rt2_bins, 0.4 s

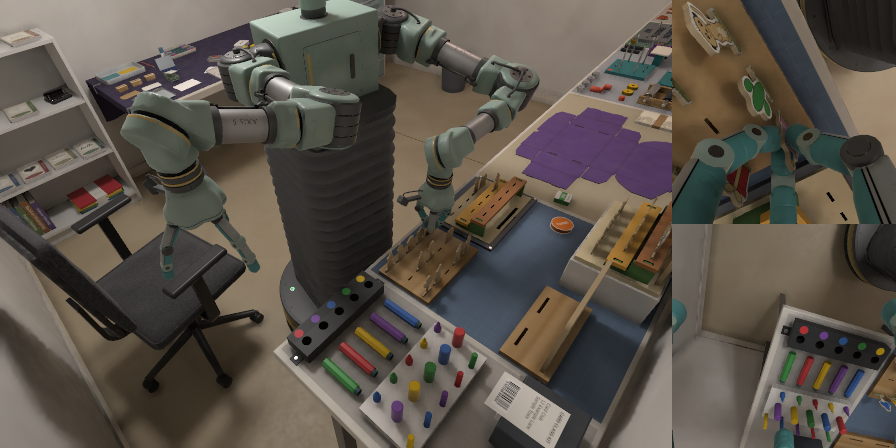R 429 -456 308, 0 0 -100, 0 100 0, 142, tips 0 -82 147, 71 41 147, -71 41 147. L 412 74 46, -5 -1 -100, -97 -22 5, 0, tips 0 9 146, 6 -4 146, -6 -4 146. Base. Camera 947 -486 781, -65 34 -68, 53 84 -9

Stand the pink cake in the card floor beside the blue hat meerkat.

0 128 128 128 128 128 128 0 128 128 128 128 128 128 128 128 128 127 128 140 128 128 128 245 128 128 128 128 128 128 128 128 128 128 128 128
